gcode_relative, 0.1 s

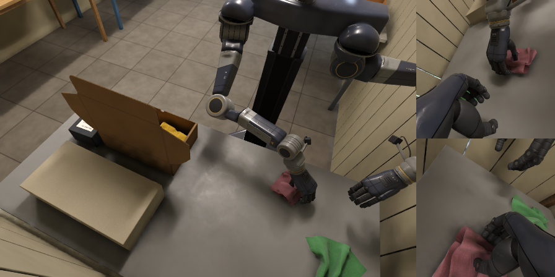R 426 238 800, -1 -3 -100, 33 94 -3, 41, tips 15 19 124, 21 75 125, 4 75 125, -13 75 122, -28 78 110. L 410 408 908, 0 0 -100, -64 76 0, 40, tips 15 -19 124, 21 -74 125, 4 -74 125, -12 -75 122, -28 -77 110. Base. Camera 918 31 1642, -55 -21 -81, -40 91 4

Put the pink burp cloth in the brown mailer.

T1 G91 G1 X0.0 Y0.0 Z-1.9 A0.0 B0.0 C0.0 S41.1
